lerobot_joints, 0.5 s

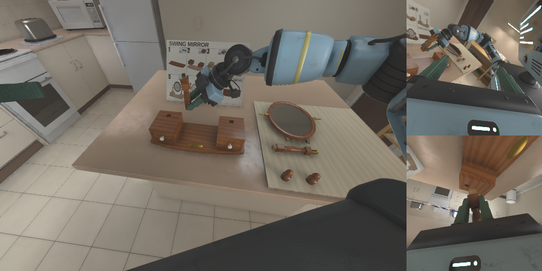R joints 132 37 -111 91 -55 39 122, 599 -82 166, 27 65 -71, -94 1 -35, 23. L joints 67 45 1 134 -63 64 15, 347 152 375, 14 -99 -7, -92 -16 37, 110. Torso joints 437. Base. Camera 175 -20 448, 67 -17 -72, -25 -97 0
{"right_j1.pos": 132.3, "right_j2.pos": 37.4, "right_j3.pos": -110.8, "right_j4.pos": 91.3, "right_j5.pos": -55.5, "right_j6.pos": 39.1, "right_j7.pos": 122.4, "right_grip.pos": 21, "left_j1.pos": 66.6, "left_j2.pos": 45.4, "left_j3.pos": 1.3, "left_j4.pos": 133.9, "left_j5.pos": -63.2, "left_j6.pos": 63.8, "left_j7.pos": 14.5, "left_grip.pos": 100, "t1.pos": 436.8, "forward.pos": 0.0, "left.pos": 0.0, "turn_left.pos": 0.0}

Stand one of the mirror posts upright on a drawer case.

{"right_j1.pos": 128.0, "right_j2.pos": 20.7, "right_j3.pos": -112.7, "right_j4.pos": 71.7, "right_j5.pos": -47.1, "right_j6.pos": 38.0, "right_j7.pos": 144.8, "right_grip.pos": 10, "left_j1.pos": 66.7, "left_j2.pos": 45.4, "left_j3.pos": 1.2, "left_j4.pos": 134.0, "left_j5.pos": -63.2, "left_j6.pos": 63.8, "left_j7.pos": 14.6, "left_grip.pos": 100, "t1.pos": 436.8, "forward.pos": 0.0, "left.pos": -0.1, "turn_left.pos": 0.0}
